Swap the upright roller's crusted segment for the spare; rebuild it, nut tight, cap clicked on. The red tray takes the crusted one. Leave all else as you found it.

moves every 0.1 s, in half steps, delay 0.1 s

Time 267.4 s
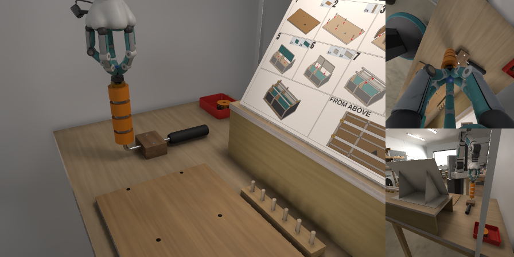C527 R458553430500600500599500512010t500488644i512498644m508511644r492511644l489494644e413444351

R501510497t500531473m475464456l538520457
R501514496i459508457r529466455l536524457
R500516494i460504460m481462457r533469454l534528457
R502518489t499530474i464497465m489460460r540476456l532530458
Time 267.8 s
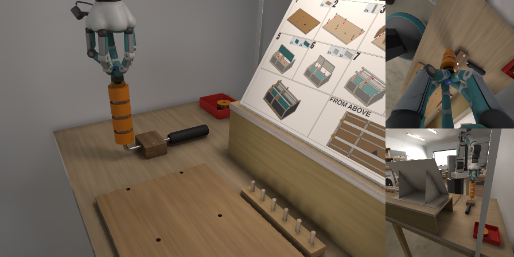C527 R458554431500600501599500512014t500490642i505509638m493514639r482497641l492489643e413444352

R504516488500500500500t500529475i468493468m500465473r535480461l535524457
Ri472496473m497466471l535524458
hold
R501498497500500500500r535480461
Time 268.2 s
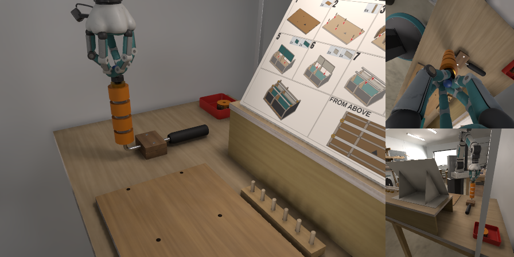C527 R458555431499600501599501512015t500490642i500513634m486511635r483496640l493489642e414444352

hold
R503500497i473495472
Rl535524457
hold
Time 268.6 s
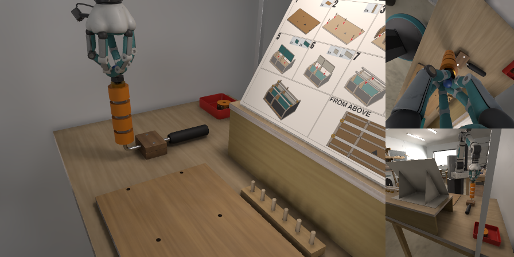C527 R457555431499600501599501512015t500490642i500514634m485511635r483496640l493490643e414444352

hold
R504502494
R504506494
R504510492
R506514492
R505518490
R507522489
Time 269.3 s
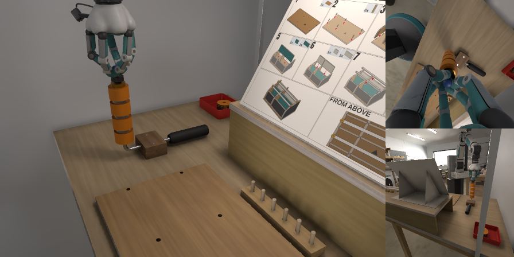C527 R457555431499600501599501512015t500490642i500514634m485511635r483496640l493490642e414444352

R506526487
R506530487
R506532487t500492504i513482512m523500511r509515506l491505504
Rt500502499i499487505m516490504r518504498l506510496
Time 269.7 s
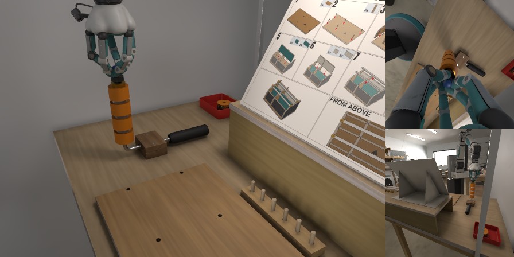C527 R458555431499600502599501512015t500490642i501514635m486512636r483495640l493489642e414444352

R502500499t500516489i482492490m504475488r528490482l522518480
R501500502t500528477i462498462m488460459r534477459l534525460
R499502504502500499500t500531473i461498459m485461456l537522456
R501502504i467496467m492464463l534525458
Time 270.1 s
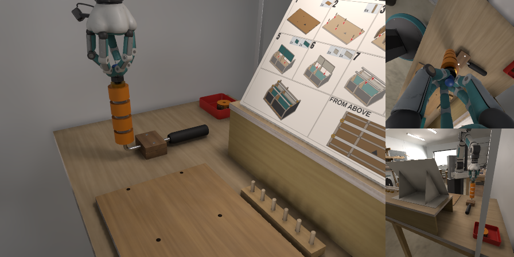C527 R458555430499600501599501512012t500488643i501514636m488510638r487494639l494489642e414444352

Ri468496466m494464464
Rr532480462
R503500501t500529476i470496469m495465468r531481465l532524462
R502498499t500504498i496487502m512489501r513505499l504511497
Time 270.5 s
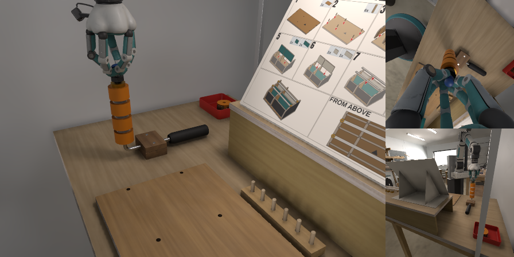C527 R458555430499600501599501512013t500488643i501514637m487511638r487495639l493489642e414444352

R502498499t500499501i506489506m513498505r505508503l500504501
Rt500496502i511488507m511504506r502512505l496502503
R501498502t500496501i508488504m509505503r501512504l494504502
Rm506504502r501509503l495502502
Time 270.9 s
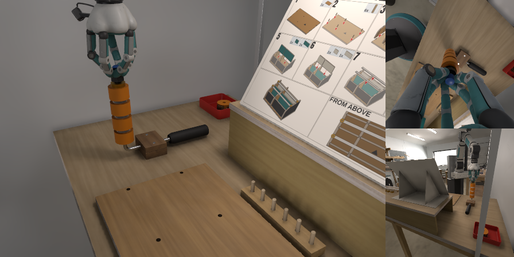C527 R458554430499600501599501512016t500483646i513507644m497515644r486504644l489489645e414444352

Rt500498500i502494501m505501501r500505501l496502501
Rt500498500i501496500m504501500r501504500l497502500
Rt500494500i505494500m508502500r499508500l493501500
Rt500491500i511492501m512505501r496513501l487500501
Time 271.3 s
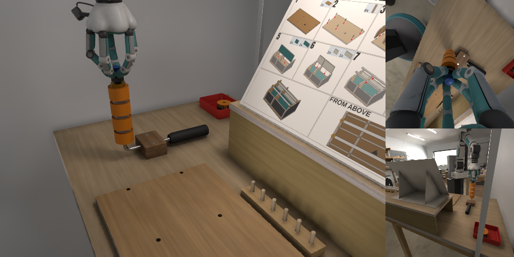C527 R458554430499600501599501512020t500480646i516500644m503517644r486509644l485492645e414444352

Rt500489501i512491502m513507503r494517502l483499502
Rt500493501i509494502m510505502r496515502l482499502
Rr500506501l494499501
Rt500501500l501500500
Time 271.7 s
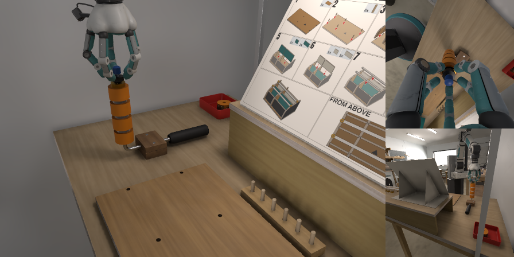C527 R458555430499600501599501512043t500470647i527492646m516523646r482526646l468491646e414444352

Rt500501500i501499500r501498500
hold
hold
R501490496497500499500t500498500i502499500m502502500r499501500l499499500
R500482494497500497500t500494500i505498500m504505500r497504500l495498500
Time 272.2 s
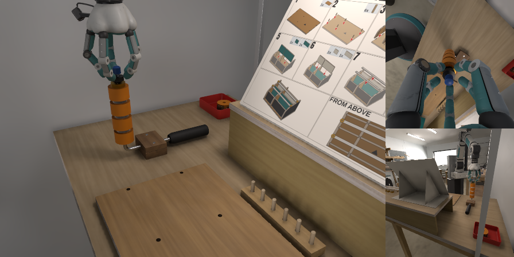C527 R458555430499600501599501512042t500471647i527491646m516523646r483524646l472491646e413444352

Rt500491500i508497500m506508500r495507500l492497500
R499494496t500489500i511497500m507509500r494509500l490497500
Rt500489500i512496500m507510500r493510500l489496500
Rt500489500i512496500m507510500r493510500l489496500
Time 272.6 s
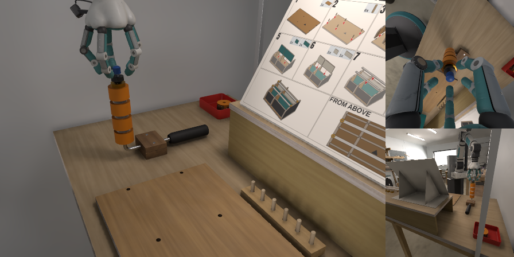C527 R458552429500600500599500512061t500461647i536488646m523531646r478531646l464488646e413443351

Rt500491500i510497500m506508500r494508500l490497500
Rt500494500
Rm502503500r498503500l496499500
R501502497
